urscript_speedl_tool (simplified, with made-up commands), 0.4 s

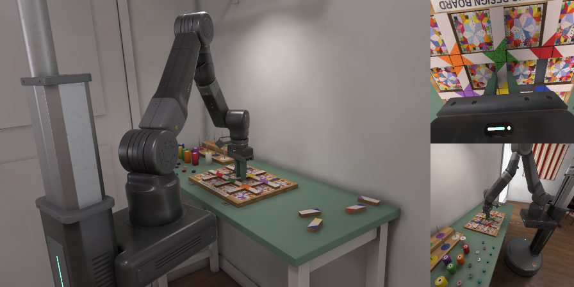R 73 447 1252, -1 100 0, -53 0 85, 21. Base. Camera 478, -1 24 97, 100 6 0

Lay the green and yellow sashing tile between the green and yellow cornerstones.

speedl(in_tool([-0.002, 0.002, 0.000, 0.00, -0.02, 0.00]), a=5)
rq_move(177)
set_base([0.000, 0.000, 0.000])
